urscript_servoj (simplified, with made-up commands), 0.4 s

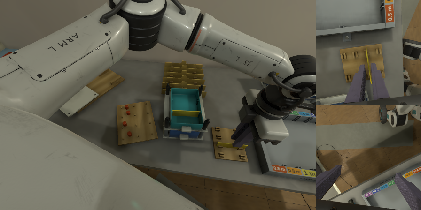R joints 139 88 -116 117 -78 109 -132, 329 -425 218, 0 0 -100, 30 95 0, 128. L joints 98 -5 -107 76 -78 75 11, 431 -87 64, 0 0 -100, -93 -38 0, 14. Torso joints 334. Base. Head 29 52. Camera 136 36 496, 54 30 -78, 48 -88 0
right: servoj([2.4233, 1.5310, -2.0321, 2.0339, -1.3632, 1.9072, -2.3058])
right: rq_move(0)
left: servoj([1.7094, -0.0900, -1.8618, 1.3301, -1.3553, 1.3134, 0.1884])
left: rq_move(228)
set_torso([0.334])
set_base([0.000, 0.000, 0.0000])
set_head([0.4995, 0.9014])

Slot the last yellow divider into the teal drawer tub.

left: servoj([1.6618, -0.0986, -1.8968, 1.3227, -1.3912, 1.2714, 0.1956])
set_base([0.000, 0.000, 0.0001])
